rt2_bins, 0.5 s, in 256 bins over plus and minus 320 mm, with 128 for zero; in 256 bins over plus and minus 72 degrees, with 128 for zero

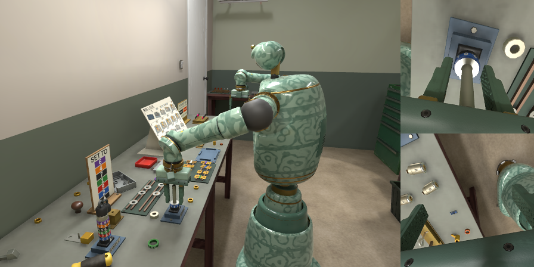R 399 -399 198, 1 0 -100, -100 -10 -1, 110. L 281 575 62, 0 0 -100, 96 26 0, 38. Base. Camera -173 1237 558, 45 -84 -30, -88 -47 0

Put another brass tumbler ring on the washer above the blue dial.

0 128 128 128 128 128 128 0 128 128 145 128 128 128 167 128 128 128
